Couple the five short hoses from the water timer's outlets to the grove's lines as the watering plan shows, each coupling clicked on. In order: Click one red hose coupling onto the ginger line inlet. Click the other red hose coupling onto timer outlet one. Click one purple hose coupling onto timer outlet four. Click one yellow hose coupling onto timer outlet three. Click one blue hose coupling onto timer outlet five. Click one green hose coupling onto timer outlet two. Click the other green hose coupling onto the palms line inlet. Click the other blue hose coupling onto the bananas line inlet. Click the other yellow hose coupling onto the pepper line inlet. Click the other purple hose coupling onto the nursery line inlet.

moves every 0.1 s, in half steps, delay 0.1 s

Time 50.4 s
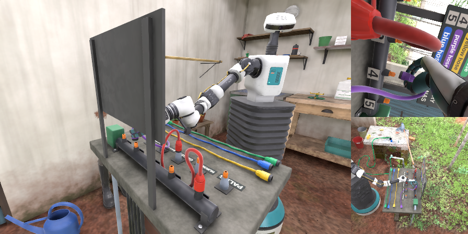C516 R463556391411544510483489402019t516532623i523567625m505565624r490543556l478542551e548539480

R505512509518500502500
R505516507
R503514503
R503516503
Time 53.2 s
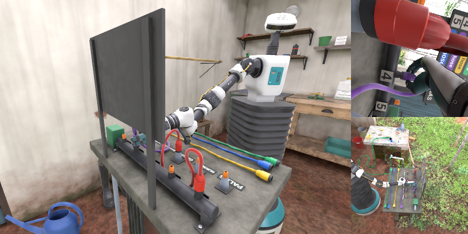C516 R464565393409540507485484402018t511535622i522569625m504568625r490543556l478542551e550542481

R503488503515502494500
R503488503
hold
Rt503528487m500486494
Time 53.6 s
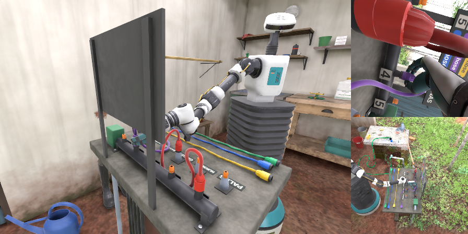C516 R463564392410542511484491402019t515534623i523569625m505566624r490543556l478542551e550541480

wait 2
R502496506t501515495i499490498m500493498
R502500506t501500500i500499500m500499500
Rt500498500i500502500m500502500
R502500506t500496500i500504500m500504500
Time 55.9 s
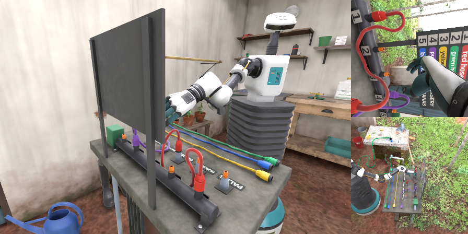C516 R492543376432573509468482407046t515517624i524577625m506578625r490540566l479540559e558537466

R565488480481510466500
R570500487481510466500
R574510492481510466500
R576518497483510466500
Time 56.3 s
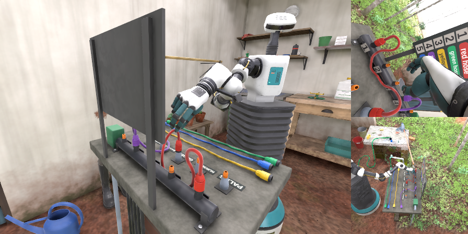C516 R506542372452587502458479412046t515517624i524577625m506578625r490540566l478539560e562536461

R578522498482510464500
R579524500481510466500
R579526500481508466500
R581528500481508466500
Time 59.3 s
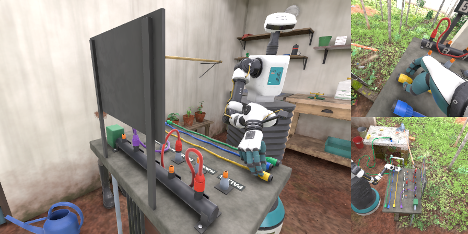C516 R576581371524591465427493432026t516530623i523570625m506571624r490540564l479539559e586566482

R507514497t499502500i500498500m500498500r500500501
Rt501514497i500493498m500493498r500500497l500500498
R503498503t502525492i499488496m500488496l501500497
R503498503t503526490i499486496m499487495r500500497
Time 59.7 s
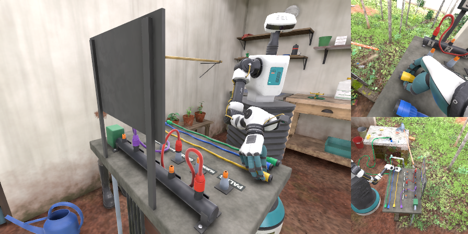C516 R577584370524591465427493432022t515531623i523568625m506568624r490540564l479539558e588567481

R503496503t502518493i499488497m499492497r500500497l501501497
Rt503518494i498488497m500491498
R501482504i498487497r500500497l500500498
R500460504r500501497l500500498
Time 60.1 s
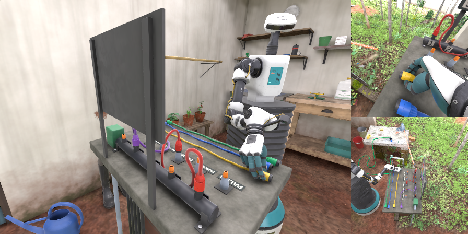C516 R577584370524591465427493432019t515532623i523568625m506566624r490540560l479540555e588567481

R490434512
R478420527t503520493r500501498l500501498
R477432530
R487462518t503521492m499492496r499501499
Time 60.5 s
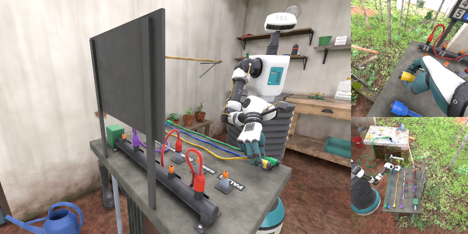C516 R574572374524591465427493432019t515532623i524567625m506565624r490541557l479540552e583565481

R498488505t503520493m499492497r499501499l500501499
hold
Rr500501499
hold
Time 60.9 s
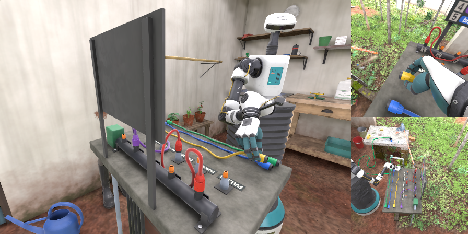C516 R573569375524591465427493432019t515532623i523567625m506565624r490542556l478541551e580564481

R485484501503498507500
R461466499510494522500
R444450498516490530500
R440448499519490534500
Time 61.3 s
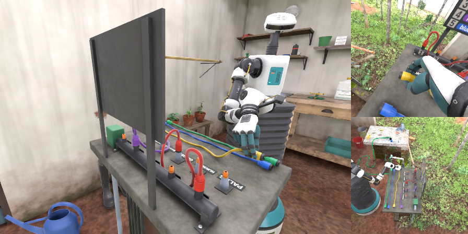C516 R567566374516594470430489429019t515532623i523567625m506565624r490542556l478542551e578562479

R440450499519490534500
R440450499517490534500
R440454499517492534500
R440458499517492534500t504523491i498486495m500491496r500501500
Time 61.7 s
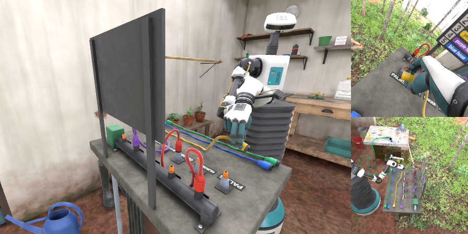C516 R554556374495598483439483423019t515532623i523567625m506565624r490542556l478542551e575555471

R437464498517490534500t504526489i498484495m500489495
R435468499517490534500t504529487i498482494m500488495
R434472499517490534500i498483494
R434476499517490534500t505531487i498481494m500486495
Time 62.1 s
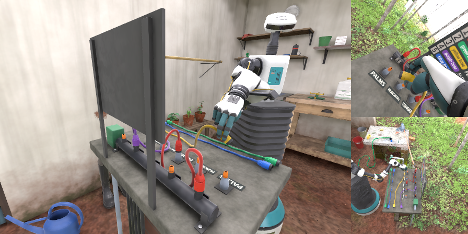C516 R539550374472596494449480416019t515532623i523567625m506565624r490543556l478542551e573550466

R434482499517492534500
R433486497517492534500
R431490498517490534500
R430492501516490532500
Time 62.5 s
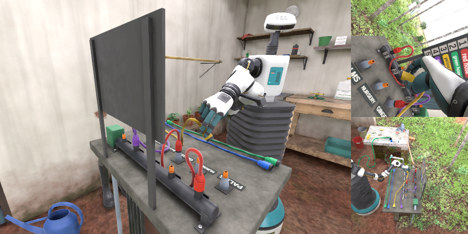C516 R524547373450587503459480411019t515533623i524567625m507565625r490543556l478542551e571546463

R428496501516490532500
R428498501515490535500
R429500499515490535500
R427500499517490534500
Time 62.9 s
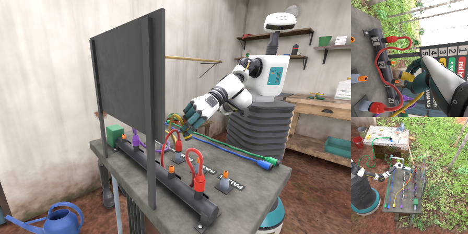C516 R508546373431572509470483406019t515532623i524567625m507565625r490543556l478542551e567543463

R427502499517490534500
R426504502517490534500
R433514504516490530500
R444526504511492524500
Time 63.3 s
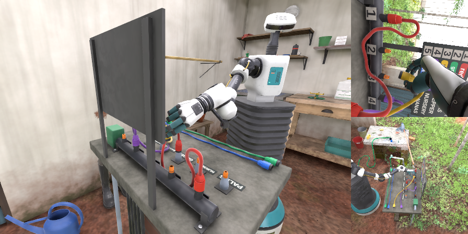C516 R491547372415552511480489403019t516532623i524567625m507565625r490543556l478542551e565540462

R457538505509494518500
R466544506506496515500t504527488i497482494m499488495
R479534506503496509500t503521492i497485496m499491496r500500499
R493516505
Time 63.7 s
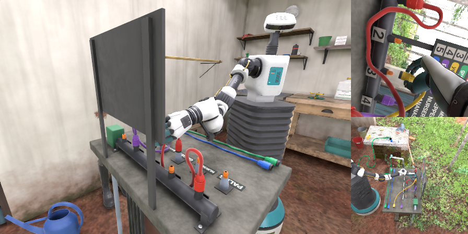C516 R482555372409541511485493401019t516532623i524567625m506565625r490543556l478542551e564539462

hold
hold
hold
hold
R501494504
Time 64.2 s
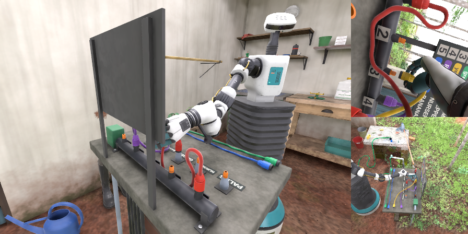C516 R481557372409540510486493401019t516532623i523567625m506565624r490543556l478541551e564539462

hold
R500492506
hold
hold
hold
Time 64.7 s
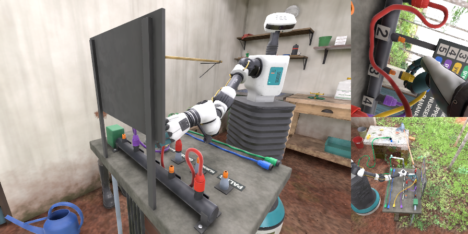C516 R481556373409540510486493401019t516532623i523567625m506565624r490543556l478541551e563539463

R503504503503500503500
R506512504506500504500
R506516504
R503514503
R501514504
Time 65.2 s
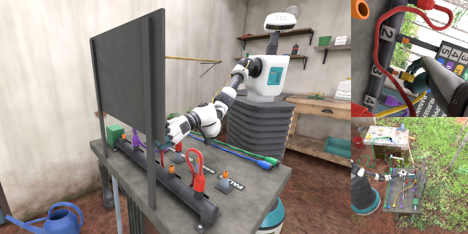C516 R481559373408538511486496401019t516532623i523567625m506565624r490543556l478541551e564539462

R503512503
R503506503
Rt503524491i498484495
Rt504527489i498483494m500489496
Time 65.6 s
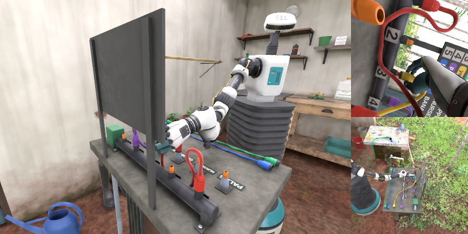C516 R481562373408538511486495401019t515532623i523567625m506565624r490543556l478541551e565539462

Rt504530487i498481493m500487495
R502500506t505532486i498480493
Rm500486494
hold
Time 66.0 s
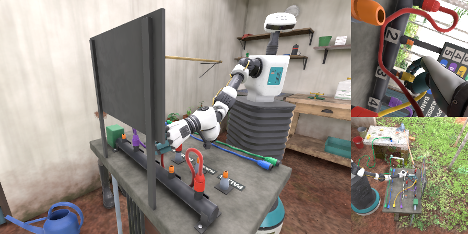C516 R481562373408538511486495401019t514532623i523567625m506565624r490543556l478541551e565539462

R502506506
R501516508496500501500
R502524510492500501500
R500532513489502500500
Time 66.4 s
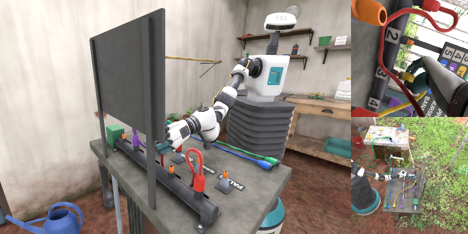C516 R481562373408538510486494401018t514532623i524567625m506565624r490543556l478541551e565539462

R500536513489502500500t505533485i498481494m499483493
R501544515489500500500
R501546515493500498500
hold
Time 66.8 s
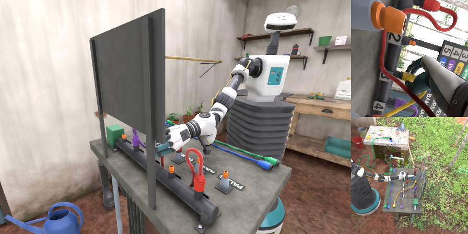C516 R481565373407536507486484402018t511534623i524567625m505566625r490543556l478541551e564541464

R500538511
hold
hold
R501524508511500496500
